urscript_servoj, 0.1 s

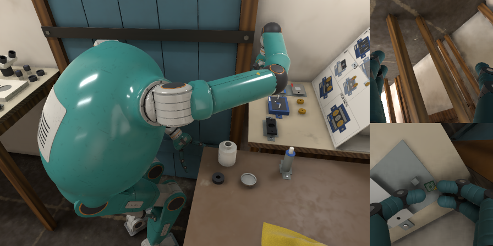R joints 116 38 -60 64 -99 99 128, 640 -66 766, 0 1 -100, -20 98 1, 14, tips 0 -16 129, 12 15 131, -12 15 130. L joints 22 25 -42 115 17 -47 -138, 310 -29 457, 32 -62 -72, 92 2 40, 126, tips 0 75 145, 12 -74 147, -12 -74 147. Torso joints 271. Base. Camera -152 -727 1353, 39 67 -63, 84 -53 -5
servoj([2.0169, 0.6583, -1.0508, 1.1161, -1.7344, 1.7307, 2.2415]) # right
rq_move(226) # right
set_thumb([0.000, -0.016, 0.129]) # right
set_index([0.012, 0.015, 0.131]) # right
set_middle([-0.012, 0.015, 0.130]) # right
servoj([0.3925, 0.4293, -0.7279, 2.0035, 0.2907, -0.8279, -2.4172]) # left
rq_move(0) # left
set_thumb([0.000, 0.075, 0.145]) # left
set_index([0.012, -0.074, 0.147]) # left
set_middle([-0.012, -0.074, 0.147]) # left
set_torso([0.271])
set_base([0.000, 0.000, 0.0000])

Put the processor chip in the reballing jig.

servoj([2.0122, 0.6565, -1.0561, 1.1205, -1.7396, 1.7257, 2.2411]) # right
rq_move(225) # right
set_index([0.012, 0.016, 0.132]) # right
servoj([0.3923, 0.4297, -0.7278, 2.0036, 0.2913, -0.8270, -2.4173]) # left
